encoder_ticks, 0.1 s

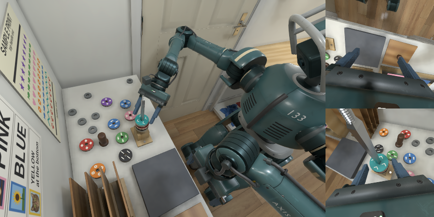R joints 89 70 -85 121 -104 51 23, 499 -211 132, 58 39 -71, 56 -83 0, 66. L joints 105 29 -88 99 105 -97 71, 435 84 167, 0 0 -100, 0 100 0, 110. Torso joints 267. Base. Camera 646 120 637, -36 -52 -77, -90 43 13
3057,2844,1082,3427,864,2632,2304,66,3244,2373,1043,3174,3238,948,2860,110,267,0,0,2048

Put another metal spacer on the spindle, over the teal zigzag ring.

3052,2927,1096,3443,924,2626,2234,67,3244,2373,1043,3174,3237,948,2861,110,267,0,0,2048
